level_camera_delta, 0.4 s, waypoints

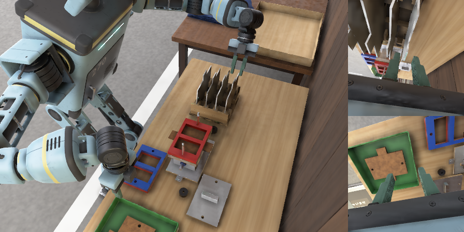R -162 785 398, -1 100 0, 42 0 91, 49. L 237 805 908, -21 85 -49, 91 0 -40, 24. Base. Camera 1005, -2 77 64, 100 2 0

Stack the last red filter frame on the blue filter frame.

R596495611500499500497 L500500500 B500500500
